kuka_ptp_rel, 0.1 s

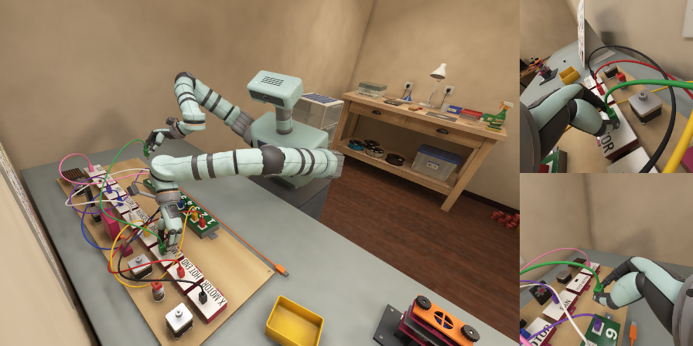R joints 147 74 -111 123 -155 123 -46, 589 -260 154, 70 1 -71, 1 -100 0, 5, tips 14 27 104, 14 50 106, 6 38 53. L joints 130 20 -113 45 -127 114 -73, 731 92 54, 37 2 -93, 3 -100 -1, 4, tips 13 -27 104, 14 -50 106, 5 -38 52. Torso joints 87. Base. Camera 917 521 565, -68 -53 -51, -67 74 12

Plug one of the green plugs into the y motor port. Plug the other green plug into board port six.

R: PTP_REL {A1 0.02, A2 0.02, A3 -0.01, A4 0.05, A5 -0.01, A6 0.02, A7 0.01}
R: GRIP(0.0)
L: PTP_REL {A1 0.17, A2 0.15, A3 -0.02, A4 0.27, A5 0.02, A6 0.10, A7 0.02}
L: GRIP(0.0)
L: SET_thumb({thumb_x -0.2, thumb_y 1.8, thumb_z 0.6})
L: SET_index({index_x -0.5, index_y -2.0, index_z 1.0})
